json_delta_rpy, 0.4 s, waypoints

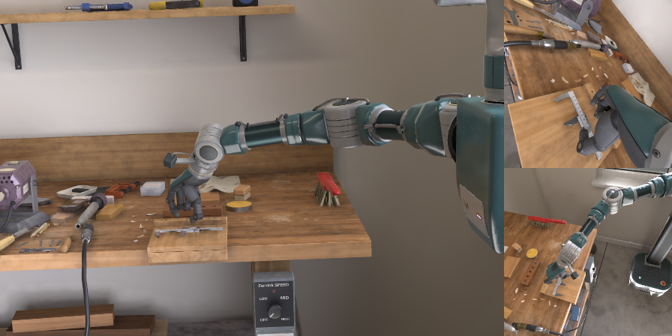R 609 -642 40, -1 2 -100, 60 -80 -2, 34, tips 15 14 108, 15 81 110, 6 43 74, -10 40 66, -21 39 59. Camera 474 1286 578, -1 -98 -21, -100 2 -3

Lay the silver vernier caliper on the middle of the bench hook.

{"arm": {"position": {"x": -18.5, "y": 22.8, "z": 63.6}, "rotation": {"roll": 0.1, "pitch": 0.1, "yaw": 0.1}, "grip": 0.34, "thumb": {"thumb_x": -0.3, "thumb_y": -0.2, "thumb_z": 0.6}, "index": {"index_x": -0.2, "index_y": -0.9, "index_z": -0.5}, "middle": {"middle_x": 0.0, "middle_y": 0.0, "middle_z": 0.1}, "ring": {"ring_x": 0.0, "ring_y": -0.1, "ring_z": -0.2}, "little": {"little_x": 0.4, "little_y": 0.0, "little_z": -0.5}}}
